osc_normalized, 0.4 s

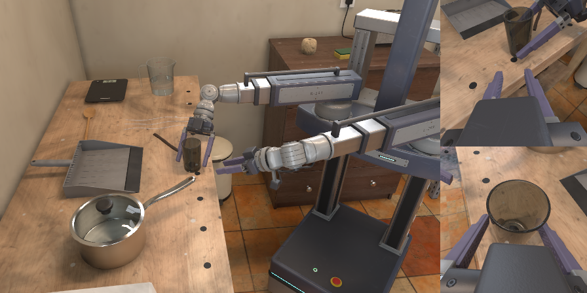R 568 -420 36, 74 29 -61, 37 -93 0, 80. L 558 -295 64, 15 -85 -50, -98 -17 0, 35. Camera 1253 237 757, -64 -51 -58, -62 79 0

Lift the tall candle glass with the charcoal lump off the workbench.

[0.002, -0.003, -0.001, 0.000, 0.000, 0.000, 0.09, 0.000, 0.000, 0.000, 0.000, 0.000, 0.000, 0.12]
